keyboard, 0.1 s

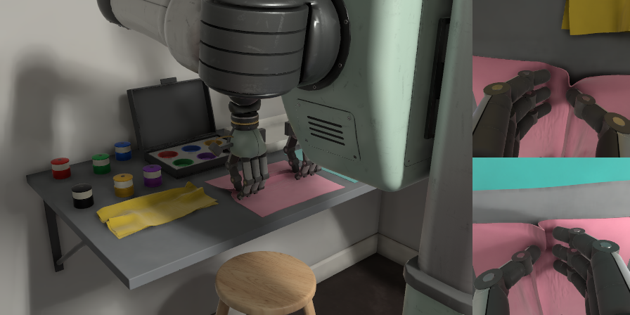R 157 460 1127, -1 100 0, 60 0 -80, 13, tips 0 -22 145, 23 11 147, 0 8 147, -23 8 147. L 16 460 1019, 0 100 1, -60 0 80, 18, tips 0 27 145, 23 -10 146, 0 -8 147, -23 -6 147. Base. Camera 479, 0 35 94, 100 1 0

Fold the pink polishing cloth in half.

R> x7 thumb 0 -1 1 index 0 -1 0 middle 0 -2 0 ring 0 -2 0 L> x18 index 0 2 -1 middle 0 2 0 ring 0 1 0
